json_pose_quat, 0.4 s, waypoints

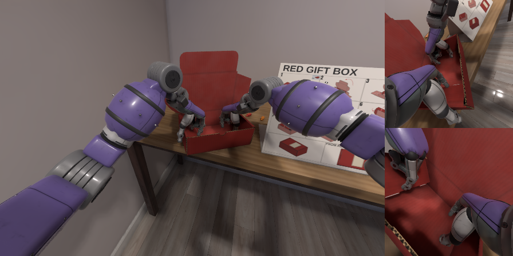R 703 -89 17, 0 0 -100, 83 55 0, 33, tips 15 14 124, 15 81 125, 6 43 74, -10 40 66. L 609 51 46, -11 12 -99, -68 71 16, 49, tips 16 1 124, 15 -83 126, 6 -44 74, -10 -40 66. Base. Head 6 34. Camera 213 9 349, 82 8 -56, 10 -100 0
{"right": {"position": [0.703, -0.089, 0.017], "rotation": [0.000, 0.472, 0.881, 0.002], "gripper": 0.033, "thumb": [0.015, 0.014, 0.124], "index": [0.015, 0.081, 0.125], "middle": [0.006, 0.043, 0.074], "ring": [-0.010, 0.040, 0.066]}, "left": {"position": [0.609, 0.051, 0.046], "rotation": [0.027, 0.371, -0.925, -0.076], "gripper": 0.049, "thumb": [0.016, 0.001, 0.124], "index": [0.015, -0.083, 0.126], "middle": [0.006, -0.044, 0.074], "ring": [-0.010, -0.040, 0.066]}, "base": [0.000, 0.000, 0.000], "head": [0.099, 0.600]}

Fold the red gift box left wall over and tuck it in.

{"right": {"position": [0.703, -0.090, 0.008], "rotation": [0.001, 0.473, 0.881, 0.001], "gripper": 0.035, "thumb": [0.016, 0.013, 0.124], "index": [0.015, 0.082, 0.125]}, "left": {"position": [0.603, 0.051, 0.042], "rotation": [0.024, 0.229, -0.967, -0.112], "gripper": 0.034, "thumb": [0.016, -0.010, 0.125], "index": [0.016, -0.073, 0.125], "middle": [0.006, -0.044, 0.072], "ring": [-0.010, -0.040, 0.064]}}
